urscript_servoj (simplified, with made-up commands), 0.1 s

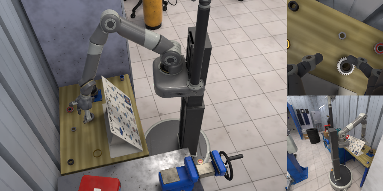R joints 7 49 20 109 -54 10 110, 639 140 118, 29 18 -94, 53 -85 0, 61, tips 0 -43 169, 30 125 157, 0 41 171, -30 124 157. Torso joints 922. Base. Camera 199 1192 1513, 2 -65 -76, -100 3 -6
servoj([0.1155, 0.8626, 0.3553, 1.9003, -0.9411, 0.1701, 1.9278])
rq_move(153)
set_thumb([0.000, -0.043, 0.169])
set_index([0.030, 0.125, 0.157])
set_middle([0.000, 0.041, 0.171])
set_ring([-0.030, 0.124, 0.157])
set_torso([0.922])
set_base([0.000, 0.000, 0.0000])

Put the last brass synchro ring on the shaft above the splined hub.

servoj([0.0303, 0.9010, 0.3599, 1.8671, -0.9008, 0.2207, 1.8614])
rq_move(152)
set_thumb([0.000, -0.044, 0.169])
set_middle([0.000, 0.042, 0.170])
